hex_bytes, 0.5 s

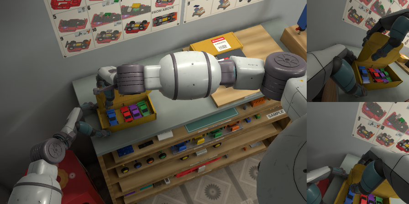R -171 951 665, -23 97 -6, -33 -1 94, 53, tips 21 20 154, 30 93 155, 6 93 155. L -188 1035 613, 77 57 30, 34 4 -94, 89, tips 22 -4 154, 30 -112 155, 6 -113 155. Base. Camera 1863, 0 83 56, 100 0 0

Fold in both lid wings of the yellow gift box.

2128536737E8B6480B92780281E7F78008008008008008008008008008008008006258027E27FF8028137FD800816803800800800
